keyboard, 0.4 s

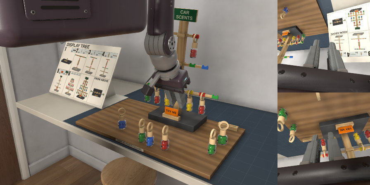R 118 274 711, 30 87 40, -79 -2 62, 21. L -301 105 965, 46 87 19, -39 0 92, 21. Base. Camera 432, 0 32 95, 100 1 0

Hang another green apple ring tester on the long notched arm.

R> d39 f18 s63 k1 e3 L> d53 w43
